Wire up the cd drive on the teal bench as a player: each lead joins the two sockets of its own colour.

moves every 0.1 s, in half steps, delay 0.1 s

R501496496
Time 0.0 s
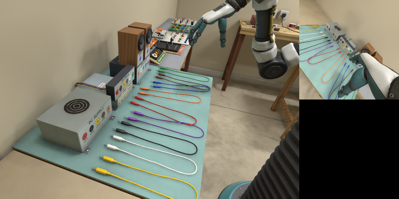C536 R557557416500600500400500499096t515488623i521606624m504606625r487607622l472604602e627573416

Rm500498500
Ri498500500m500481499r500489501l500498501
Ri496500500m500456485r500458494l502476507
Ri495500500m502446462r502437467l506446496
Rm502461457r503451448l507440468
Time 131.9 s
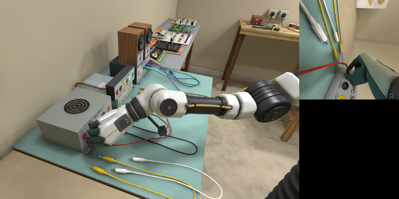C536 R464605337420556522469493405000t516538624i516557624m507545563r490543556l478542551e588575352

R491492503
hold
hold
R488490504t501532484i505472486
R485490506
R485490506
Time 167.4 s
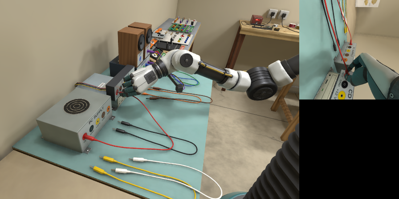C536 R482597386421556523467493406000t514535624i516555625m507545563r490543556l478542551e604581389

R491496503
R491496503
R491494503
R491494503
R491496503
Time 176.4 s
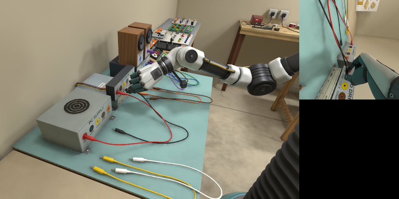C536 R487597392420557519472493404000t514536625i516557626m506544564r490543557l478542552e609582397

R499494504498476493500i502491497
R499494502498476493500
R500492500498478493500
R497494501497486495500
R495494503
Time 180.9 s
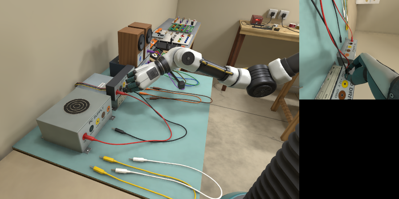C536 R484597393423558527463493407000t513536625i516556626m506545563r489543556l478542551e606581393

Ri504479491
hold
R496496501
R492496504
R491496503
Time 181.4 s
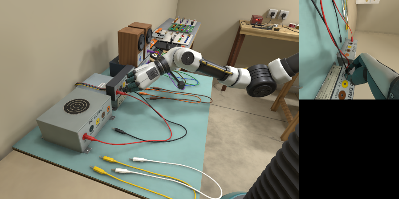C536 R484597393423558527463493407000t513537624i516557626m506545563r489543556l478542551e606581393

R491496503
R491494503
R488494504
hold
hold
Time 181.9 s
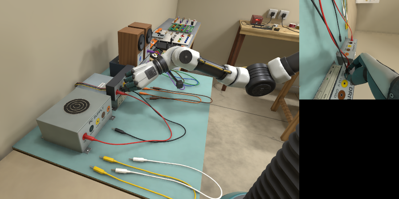C536 R483597394423558526463493407000t514537624i516556626m506545563r489543556l478542551e605580393

hold
R488498504t503527488i506473487
R485498506t503529487i506471486
R484496503
hold
R486496504
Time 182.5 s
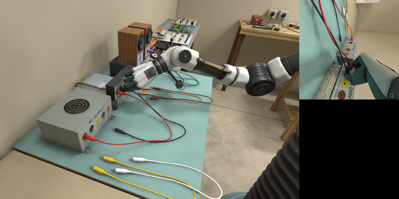C536 R482597394423558526463493407000t514537624i516556626m506545563r489543556l478542551e604580393

R487494506
R489496509
R489498509
R492500506t505529487i506471485
R492500504
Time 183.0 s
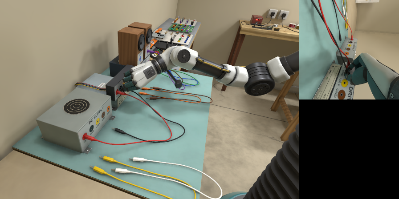C536 R481597394423558526463493407000t514537624i516556626m506545563r489543556l478542551e603579393

R491498503
hold
R492496504
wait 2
R497498503t503522491i504478490
R502496501t501508498i501492498
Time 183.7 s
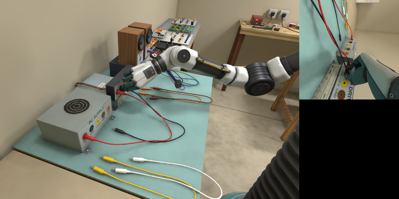C536 R481597394423558526463493407000t514537624i516556626m506545563r489543556l478542551e603579393

Rt500499500i500501500
R502496501t500497500i499503500
R509486497t500495500i499504499
R520476490t501493500i499506499m500498504r500498503l500499504
R528466473t501496500m500499504r500499503l500499503
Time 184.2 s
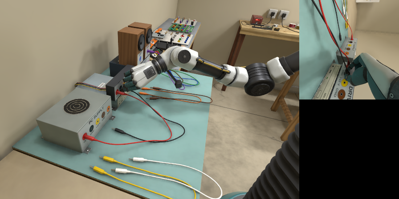C536 R482597394423557527463493407004t514534624i515560626m506545563r489543556l478542551e604580393

R527468456500498500500t501499500i500502500m500500505r500498506l501498506
R514478431499494502500m500500503r500499503l501499503
R498494411501492503500l500500503
R489508401501494503500m500500502r500500502l500500502
R487518399502494501500m500500502l501499502
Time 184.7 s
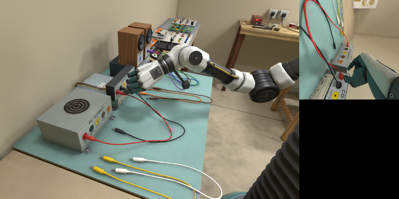C536 R486592381421557524466493406009t515530624i515564626m507544569r490541562l478540557e607584386

R491526406m500500502r500500502l501500501
R494526418499496502500m500500502r500500502l501500501
R497522440499498502500m500500502
R497514459m500500502r500500502
R499506478m499500502
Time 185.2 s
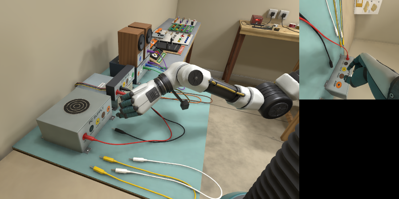C536 R483598359420556522470493405009t515530624i515564626m507544572r490541565l479539559e605585368

R501500492
Rm500500502
Rm500500501
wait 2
R501508496500504500500
R499522496500508500500
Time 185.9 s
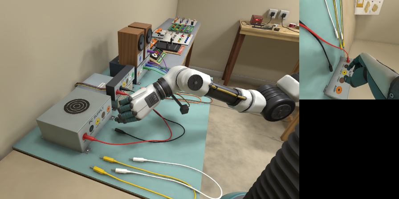C536 R483599357420556522469493405008t515530624i515564626m506544574r490541566l479539559e605585365

R497536495500512500500
R496544494500516500500
R497550495500512500500
R501548496
R503536499
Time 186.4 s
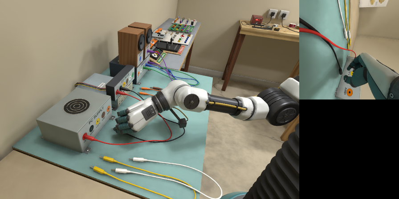C536 R482611356423556529460493409008t515530624i515564626m506544574r490541566l479539559e606586361

R502522501
R503508499
R503502499500502500500
hold
Rt503499500
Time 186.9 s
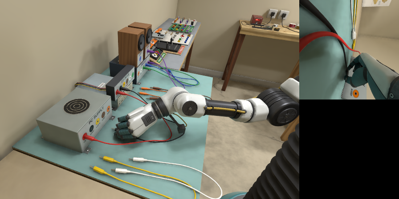C536 R482616356423556530459493409008t513531624i515564626m506544574r490541566l479539559e607586361

Rt502505500i500495500
hold
Ri500494500
Rt503505500i501494500
Rt502505500i501493500
Rt502503499i501495498
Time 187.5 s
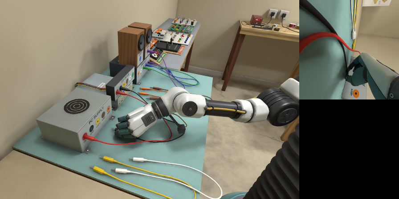C536 R482616356423556530459493409002t513534625i516559626m506544574r490541566l479539559e607586361

Rt503509497i502490496m500500498r500500498l500500499
Rt503515494i503485493m500500497r500500497l500500497
Rt503516494i503484493m500500497l501500497
Rt503516495i503483494m500500497r500500497
Rm500500497r500500497l501501498
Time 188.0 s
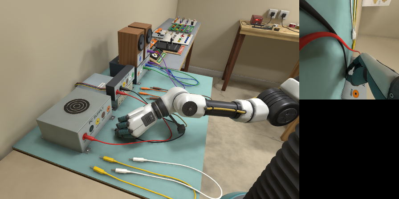C536 R482616356423556530459493409000t514536624i516557626m506544572r490541563l479539557e607586361

R503500499m500500497l500500498
Ri502483493m500500497r500500497l500500498
Rm500500497l500500498
R503498499
R503484499m500500497r500501497l500501498
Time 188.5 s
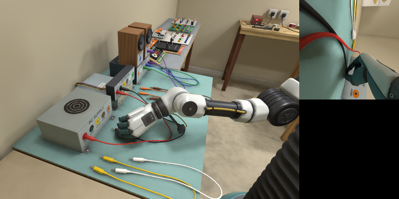C536 R482616356423556530459493409000t513536624i516556626m506544567r490540559l479540554e607586361

R501468496500498500500
R492450485502494501500t502511496i502489496m500500497
R482446471502490501500t501507498i501493498m500501498r500501499l500501499
R470456452500488500500m500501500r500502499
R460472442498488499500r500501500l500501500
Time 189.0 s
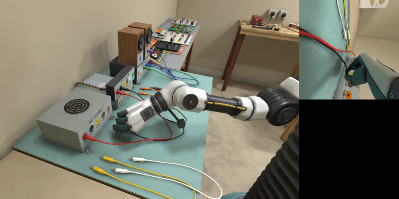C536 R480608353422556528463494407000t514535624i516556626m506544563r490541557l478541551e604584360

R460484455m500500501
R468488477
R482494490
hold
R501496498
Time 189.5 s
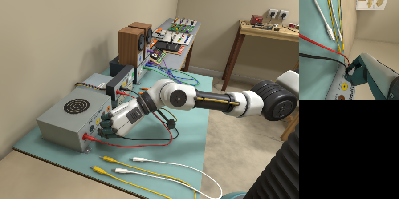C536 R471604344421556523468493406001t514535624i516557626m506545564r490542557l478542551e595576356

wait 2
R503496499
R503496499500498500500
R500494500498494493500
R497494503496492486500
R494494504497494489500t501509497i501492497
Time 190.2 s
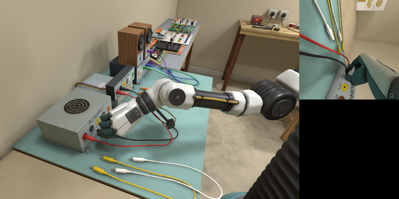C536 R471604344421558521469493405001t514535624i516557626m506545564r490542557l478542551e594575356

R493496502
R494496500
R496494501t501508498
R498496499
hold
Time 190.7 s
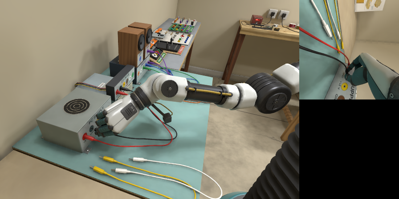C536 R469604345424562518471493404001t514535624i516557626m506545564r490542557l478542551e590572358

hold
R498496499
R496496501
Rt500509497
Rt500511497i502491497
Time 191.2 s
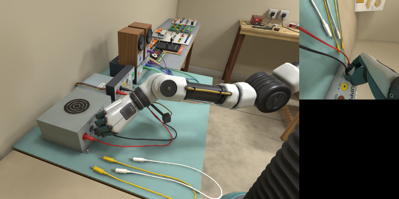C536 R468604345424562518471493404001t514535624i516556626m506545564r490542557l478542551e589571358

Rt500513496i502489496m500500499
Rt500514495i502487495
Rt500517494i502484494r500501499
R497494501t501520492i503481492
hold
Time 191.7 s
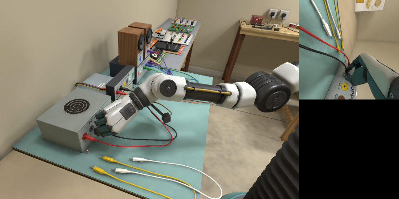C536 R468604345424562518471493404000t514536624i516556625m506545563r490543557l478542551e589571358

R496494501i504480492
Rl500500499
hold
hold
R492496504
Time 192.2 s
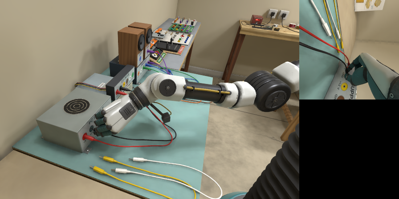C536 R468604345424562518472493404000t514536624i516556626m506545563r490543556l478542551e589570358

R488496504
R485494506
R490494505
R490494505
hold
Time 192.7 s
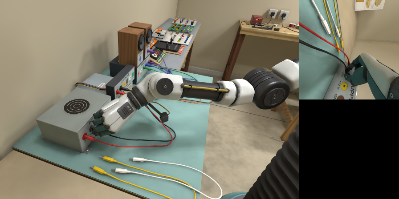C536 R466604345424562518472493404000t515536624i516556626m506545563r490543556l478542551e587568359

hold
R489496507t500523491i504477489
R485496508t501527489i505474487
Rt501527488i505473486
Rt503527488
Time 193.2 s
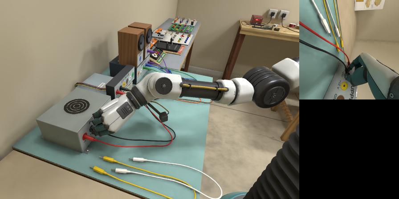C536 R466604345424563518472493404000t515536624i517555625m506545563r490543556l478542551e586567359

hold
hold
hold
R486496504t502529487i505472485
R487496502t502530487
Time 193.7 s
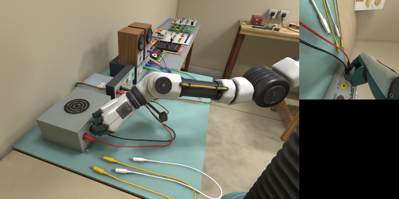C536 R466604345424563518472493404000t516536624i516555625m506545563r490543556l478542551e586567359

R488492504t503530486i506471484
R489492507i505471485
R488494511
R491500509
R491502508
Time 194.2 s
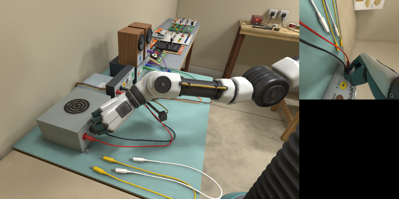C536 R465604346424563518472493404000t519537624i516555625m506545563r490543556l478542551e586566359

R490506505t499529487i506471484
R488502504
R488500504t501529487i506471485
hold
hold
R495498503t500516495i503485494
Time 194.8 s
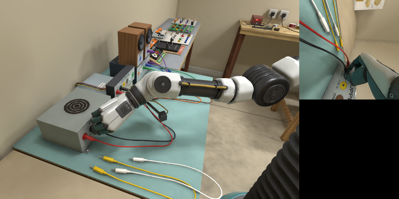C536 R465604346424562518472493404000t519536624i516555625m506545563r490543556l478542551e585566359

R499498502t499500500i500499500
R499498502t500498500i500502500
R502498501t500497499i499503499
R509500497502502507500
R519500494504504512500
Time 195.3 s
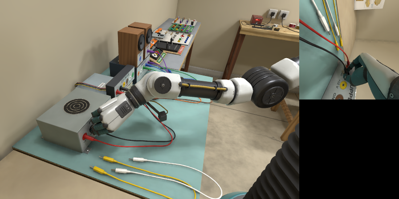C536 R465604346424562518471493404003t519533624i516557625m506545563r490543556l478542551e586567359

R527502490506504519500
R527500488508506521500
R527504490506504519500
R519500494504504514500
R512498496502502507500t497502500i500498499m500499511r500497510l501497509
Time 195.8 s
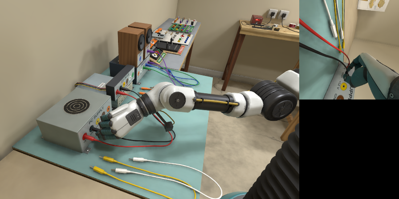C536 R470604344416549524469493405004t519532623i516559625m506545563r490543556l478542551e596577356

Rt497509498i501492497m500499508r500497507l501498507
Rt498515496i502486495m500500502r500499502l501500502
R503500499t500512496m500500497l501501498
R503498499t501509497m500500497r500500497l501501498
Rt500502499i501497499m500500497r500500497l500501498
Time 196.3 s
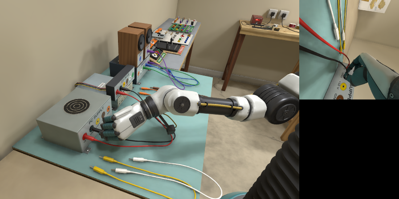C536 R471605344415547525468493405000t516538622i517554623m506544569r490541561l479540555e598579355

Rt500498501i500501501m500500497l500500498
Rm500500499r499501499l500500499
Rr499501501
Rt500501500i500499500m500500502l500500501
Rt500504499i500496499m500500501
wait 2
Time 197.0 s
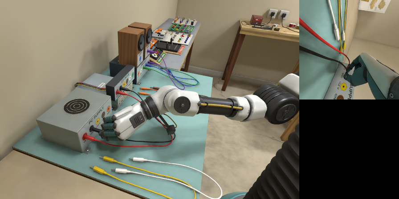C536 R472605344415547525468493405000t516537623i517555625m507544567r490542559l478541554e598579355

Ri501496499
Rt500504499
hold
Ri500495499m500500501r500500501
Rt500505499i500494498
Rt500506498i501493497
Rm500500499r500500499
R500498500t500507498i501493498
R497498501t501508497i502492497
R491498503t501509497i502491497m500500499l501500499
R485498506
R480496508r500501499
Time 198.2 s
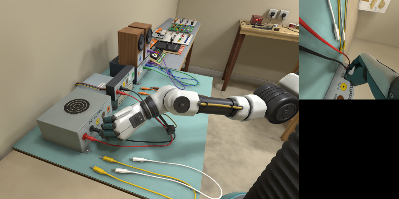C536 R471605344415547525468493405000t516537623i517554624m507544567r490541559l478541554e598578355

R478496510t500504499i500496499
Rm500500501r500500501l500500501
R480498508
hold
Rm500500502r500499501l501499501
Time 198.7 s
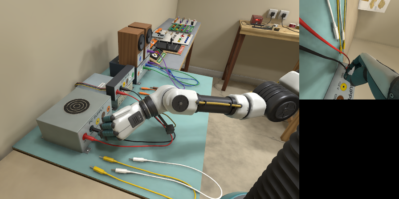C536 R471605344416548525468493405000t517536623i517554625m507544567r490542560l478541554e596577356

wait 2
R490498505t499502499i500498499
R497496501t499500500i500499500m500500499l500501500
R497498501t500498500i500502500
R497496501
R502496501
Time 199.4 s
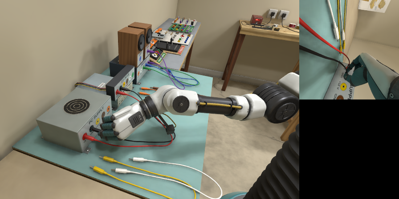C536 R471605344415547525468493405000t517535623i517556625m507544568r490541561l479540555e597578355

R508496496
R510496495
Ri500498499
R505496497t500501500i500498499
hold
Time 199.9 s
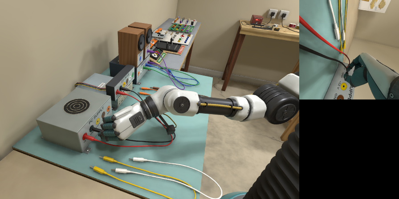C536 R471605344415547525468493405001t517534623i517557625m507544568r490541561l479541555e598579355

Ri500499500
hold
Ri500500501
hold
Rt497501501i499498501m500500506r500499505l500498505
Ri500496500
Rt498502501i499500500r500500504
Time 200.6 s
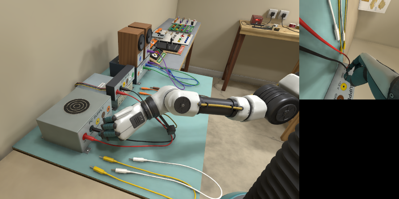C536 R472605344415547525468493405000t516535624i516556626m507544571r490540564l478539558e598579355

Rt500501500i500498499
Rt501506498i501492497r500500499l501501499
Rt501512496i502485495m500500497r500500497l501500497
Rt501516494i503482493l501500497
Rm500500497r500500497l501500497
Ri503483493m500500497r500500497
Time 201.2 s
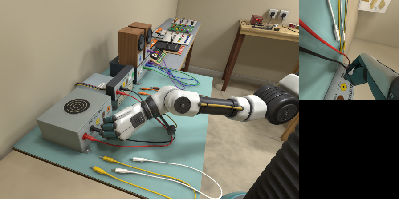C536 R472605344415547525468493405000t515537624i516553625m507544571r490540563l479539557e598579355

Rt501511497i502488496m500500497r500500497l501500498
Rt501506498i502492497m500500497r500500497l500500498
Rt501509497i502490496m500500497l500500498
Rt501511497i502488496m500500497r500501497l500500498
Rt501508498i501491497m500500497l500501498
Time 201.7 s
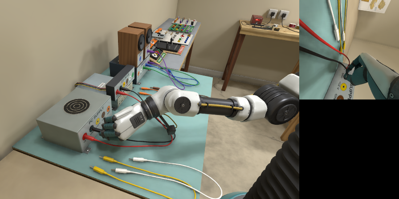C536 R472605344415547525468493405000t515537624i517553625m507544566r490540559l479539554e598579355

Rt500509497i501490496m500500497
R500496500t501513495i502485494m500501498r499501499l500501499
R495496503t502521492i504478491m500501500r499502500l500501500
R490496505t503527488i505472486r499502499l500501499
R483496507t504530486i507470483l500501499
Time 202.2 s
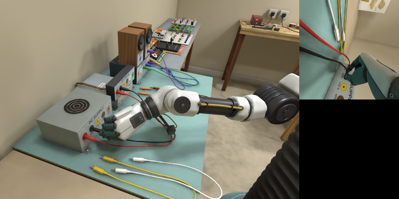C536 R472605343415547525469493405000t515537624i516552626m507545563r490542557l478541552e598579355

R478496510i506470483m500500499
R476494509
R473494510i506472484
R472496514t502525490i504477489
R473496516t501520493i503482492m500500501r500500501l501500501
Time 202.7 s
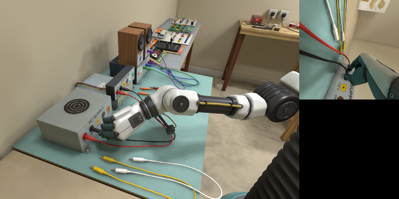C536 R471605343416548524469493405000t517536624i517551625m507545563r490543556l478542551e596577355

R477498513t500517494i502484493m500499502r500500502
Rt499511497i501489496m500499503r500499502l501499502
R480500510t498508498i497492497m500499504r500499503l500499503
Rt498507498i494492497m500500504r500499503
Rt500508497i500490496
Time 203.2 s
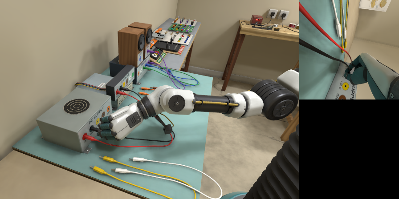C536 R469607345416548525468493405000t516539624i518551625m507544567r490542559l478541554e595576356

Rt500509497i501491496
Ri501490496
R502488501t499504498i500496498m500499501r500500501l501500501
R502494501t498496500i499506500m499499504r500499503l501498503
R503494499t498491501i498512500m499500505r500498504l501499504
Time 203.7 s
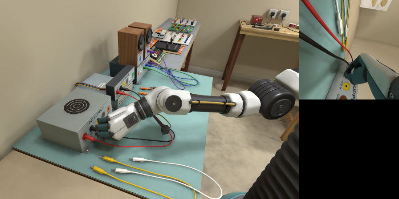C536 R467607345416547525468493405000t517540623i518551625m507544569r490541561l478540555e594575356

Rt498491501i497513500l500499503
Ri497510500m500500502r500500502
R503498497i499504500l500500501
R508486496i500501501
R514470496
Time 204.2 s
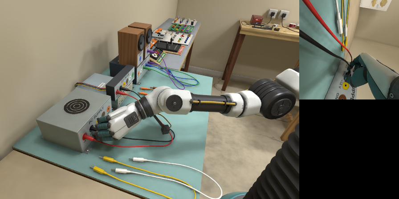C536 R468606345415547525468493405008t515531624i515563625m506544574r490540566l478539559e594575357

R526456504
R535450520
R543458548500498500500
R546468572501496498500
R549476588499494496500
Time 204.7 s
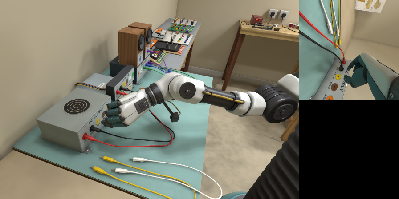C536 R475596352415547524469493405008t515530624i515564626m506543574r490540566l478539559e600581359

R551474593499494496500
R553476594499492496500
R552480591497492495500
R553486594497490495500
R553490594499490496500
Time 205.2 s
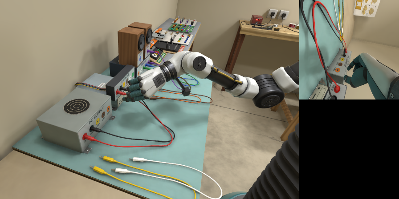C536 R488592376416551518475493403008t515530624i515564626m506543574r490540566l478539559e609586384

R553494594500490494500
R551498593498492493500
R551504593497492495500
R553512594499494497500
R552518591501496498500
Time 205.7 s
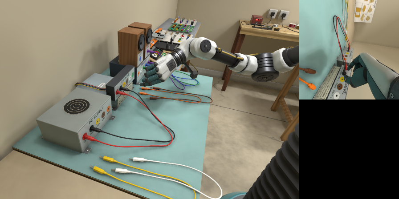C536 R501592401417555511483493402008t515530624i515564626m506543574r490540566l478539559e621577415

R551520588
R548520579
R542518569
R532514551
R522508535
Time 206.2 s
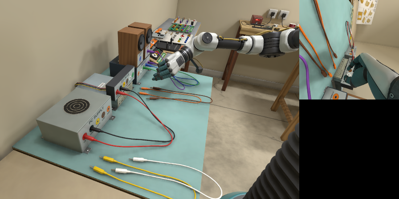C536 R513598423417555510484494402008t515530624i515564626m506543574r490540566l478539559e633560436

R511502516
R504498506
hold
hold
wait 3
R499498496
